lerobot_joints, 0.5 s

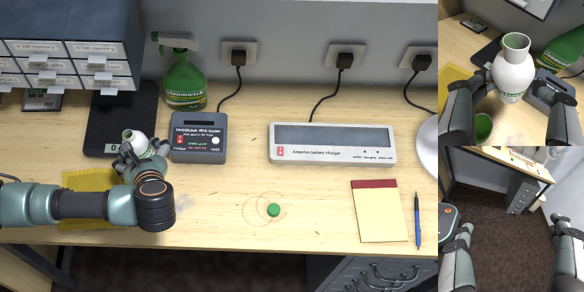R joints 8 42 73 102 -80 -29, 507 -343 158, 29 82 -50, 91 -7 42, 126, tips 0 -75 146, 12 74 147, -12 74 147. L joints 4 24 91 151 110 23, 371 555 123, -29 75 -59, 86 48 18, 47, tips 0 34 145, 12 -29 146, -12 -31 146. Torso joints 755. Camera 568 92 1062, -2 45 -89, 100 4 -1
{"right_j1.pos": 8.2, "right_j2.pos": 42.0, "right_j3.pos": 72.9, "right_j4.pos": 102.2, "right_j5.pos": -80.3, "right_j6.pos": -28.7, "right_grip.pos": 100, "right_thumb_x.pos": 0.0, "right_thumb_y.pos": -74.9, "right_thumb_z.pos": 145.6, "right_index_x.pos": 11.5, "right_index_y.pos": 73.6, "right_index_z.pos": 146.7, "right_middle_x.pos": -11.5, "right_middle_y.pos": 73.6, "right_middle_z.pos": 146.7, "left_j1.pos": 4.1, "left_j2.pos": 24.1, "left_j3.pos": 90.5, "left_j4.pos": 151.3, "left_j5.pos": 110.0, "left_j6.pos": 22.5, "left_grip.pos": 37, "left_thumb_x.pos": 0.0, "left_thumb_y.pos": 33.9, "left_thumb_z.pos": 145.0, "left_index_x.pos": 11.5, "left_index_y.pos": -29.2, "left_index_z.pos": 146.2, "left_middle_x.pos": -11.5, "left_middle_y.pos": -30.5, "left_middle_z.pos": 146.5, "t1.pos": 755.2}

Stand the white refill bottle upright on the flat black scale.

{"right_j1.pos": 8.1, "right_j2.pos": 42.1, "right_j3.pos": 72.9, "right_j4.pos": 102.2, "right_j5.pos": -80.3, "right_j6.pos": -28.7, "right_grip.pos": 100, "right_thumb_x.pos": 0.0, "right_thumb_y.pos": -74.9, "right_thumb_z.pos": 145.6, "right_index_x.pos": 11.5, "right_index_y.pos": 73.6, "right_index_z.pos": 146.8, "right_middle_x.pos": -11.5, "right_middle_y.pos": 73.6, "right_middle_z.pos": 146.8, "left_j1.pos": 7.7, "left_j2.pos": 28.7, "left_j3.pos": 75.6, "left_j4.pos": 153.9, "left_j5.pos": 106.3, "left_j6.pos": 17.7, "left_grip.pos": 25, "left_thumb_x.pos": 0.0, "left_thumb_y.pos": 20.4, "left_thumb_z.pos": 142.0, "left_index_x.pos": 11.5, "left_index_y.pos": -19.5, "left_index_z.pos": 144.2, "left_middle_x.pos": -11.5, "left_middle_y.pos": -19.6, "left_middle_z.pos": 144.3, "t1.pos": 755.3}
